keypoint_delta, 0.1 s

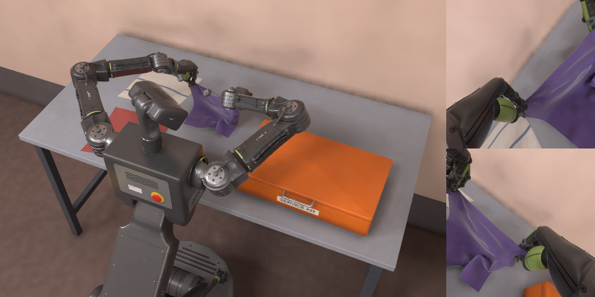R 30 1424 1523, 4 98 22, 36 -22 91, 0, tips 14 42 124, 25 50 126, 3 45 125, -13 47 122, -28 49 110. L -162 1421 1675, 12 98 15, -75 19 -63, 0, tips 12 -41 124, 21 -44 124, 4 -55 127, -13 -47 122, -28 -49 109. Base. Camera 1562, -2 74 67, 100 2 0

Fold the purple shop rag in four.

R507522515501500502505496510t504525488i494483492m501494497r500500500l500500500 L508523516502499507501498507t506475488i498510495m501512494r500500500l500500500 B500500500
